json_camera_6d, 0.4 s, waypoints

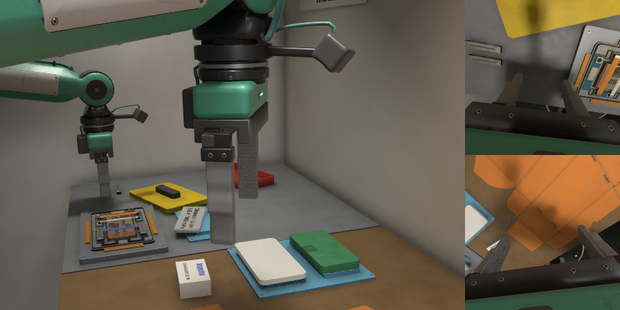R 4 49 469, 3 97 24, -21 24 -95, 110. L -273 66 1044, 4 97 24, 28 22 -93, 62. Base. Camera 353, -3 -97 -24
{"right": {"position": [0.004, 0.049, 0.469], "rotation": [0.978, 0.024, -0.206, -0.206, 0.238, -0.949], "gripper": 0.110}, "left": {"position": [-0.273, 0.066, 1.044], "rotation": [0.960, -0.100, 0.261, 0.277, 0.224, -0.934], "gripper": 0.062}, "base": [0.000, 0.000, 0.000]}

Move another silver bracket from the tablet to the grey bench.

{"right": {"position": [0.004, 0.048, 0.469], "rotation": [0.978, 0.023, -0.207, -0.206, 0.239, -0.949], "gripper": 0.110}, "left": {"position": [-0.244, 0.100, 0.899], "rotation": [0.960, -0.100, 0.261, 0.277, 0.222, -0.935], "gripper": 0.062}, "base": [0.000, 0.000, 0.000]}
